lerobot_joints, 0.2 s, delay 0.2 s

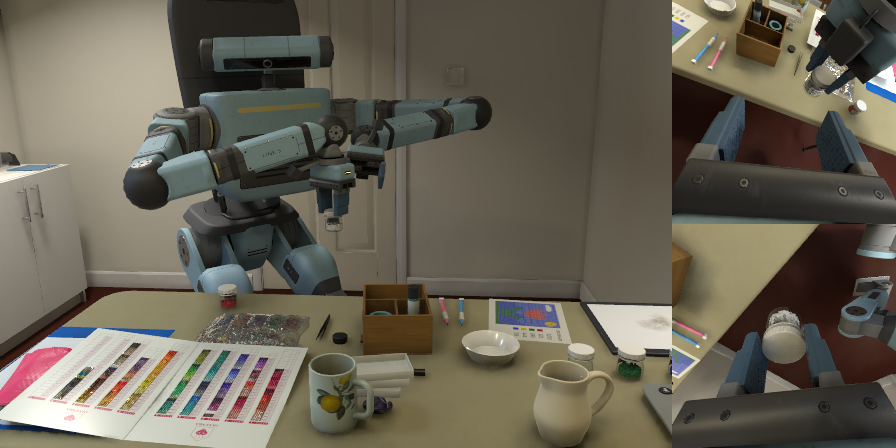R joints 78 32 -73 107 83 -103 154, 543 -123 202, 0 0 -100, -99 -16 0, 39. L joints 92 35 -98 133 -156 59 -90, 489 14 246, 68 -58 -45, -58 -80 15, 72. Torso joints 183. Camera 1595 -879 505, -78 57 -25, 59 80 -3
{"right_j1.pos": 77.9, "right_j2.pos": 32.1, "right_j3.pos": -73.1, "right_j4.pos": 107.3, "right_j5.pos": 83.1, "right_j6.pos": -102.9, "right_j7.pos": 153.5, "right_grip.pos": 42, "left_j1.pos": 91.9, "left_j2.pos": 34.7, "left_j3.pos": -98.1, "left_j4.pos": 132.7, "left_j5.pos": -156.1, "left_j6.pos": 58.6, "left_j7.pos": -89.6, "left_grip.pos": 77, "t1.pos": 183.3}

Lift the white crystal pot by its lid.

{"right_j1.pos": 79.4, "right_j2.pos": 31.3, "right_j3.pos": -74.4, "right_j4.pos": 106.7, "right_j5.pos": 84.2, "right_j6.pos": -102.3, "right_j7.pos": 153.5, "right_grip.pos": 31, "left_j1.pos": 88.1, "left_j2.pos": 35.6, "left_j3.pos": -96.7, "left_j4.pos": 133.7, "left_j5.pos": -161.5, "left_j6.pos": 58.2, "left_j7.pos": -90.7, "left_grip.pos": 77, "t1.pos": 183.2}
